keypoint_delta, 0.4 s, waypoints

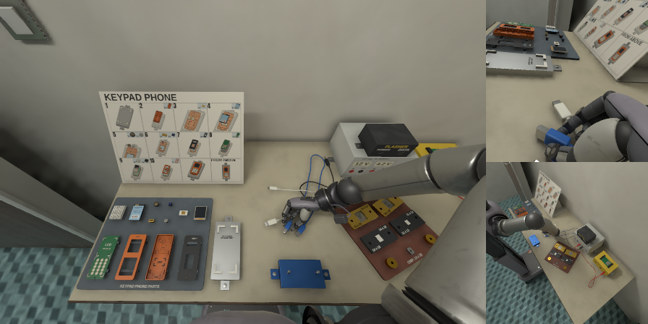R 135 576 205, -34 79 -51, -84 0 55, 2, tips 13 28 104, 14 49 105, 6 37 60, -8 34 54. Base. Camera 587, 0 79 61, 100 0 0

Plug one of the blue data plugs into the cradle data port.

R500500500496501503504501498t500508498i501494498m500500496r500500497 B500500500
